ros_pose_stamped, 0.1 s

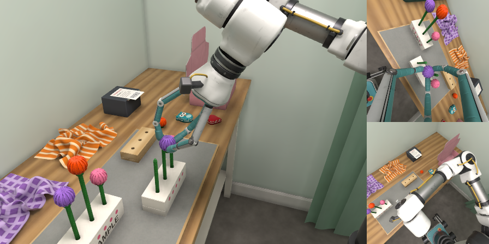R 469 128 1019, 51 13 -85, 62 -74 26, 26, tips 0 -19 199, 17 10 199, -17 9 199. Camera 205 543 1362, 41 -75 -51, -88 -48 -1
pose: {position: {x: 0.4685, y: 0.1277, z: 1.0193}, orientation: {x: 0.892, y: 0.361, z: 0.269, w: 0.036}}
gripper: {position: 0.0258}
thumb: {thumb_x: 0.0000, thumb_y: -0.0186, thumb_z: 0.1987}
index: {index_x: 0.0171, index_y: 0.0103, index_z: 0.1990}
middle: {middle_x: -0.0169, middle_y: 0.0093, middle_z: 0.1990}

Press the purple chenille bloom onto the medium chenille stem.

pose: {position: {x: 0.4824, y: 0.1422, z: 1.0184}, orientation: {x: 0.892, y: 0.361, z: 0.269, w: 0.036}}
gripper: {position: 0.0109}
thumb: {thumb_x: 0.0000, thumb_y: -0.0095, thumb_z: 0.1963}
index: {index_x: 0.0039, index_y: 0.0024, index_z: 0.1942}
middle: {middle_x: -0.0037, middle_y: 0.0016, middle_z: 0.1940}
